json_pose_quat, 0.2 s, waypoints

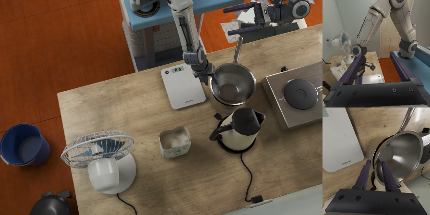R 686 -1 148, 14 37 -92, 31 86 40, 32. L 585 60 427, -16 -97 -15, -98 15 9, 80. Camera 1165 -350 1365, -33 8 -94, 28 96 -1
{"right": {"position": [0.686, -0.001, 0.148], "rotation": [0.035, 0.171, 0.964, 0.199], "gripper": 0.032}, "left": {"position": [0.585, 0.060, 0.427], "rotation": [0.515, 0.516, -0.557, 0.398], "gripper": 0.080}}

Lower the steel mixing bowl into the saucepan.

{"right": {"position": [0.673, -0.049, 0.218], "rotation": [0.038, 0.171, 0.964, 0.202], "gripper": 0.080}}
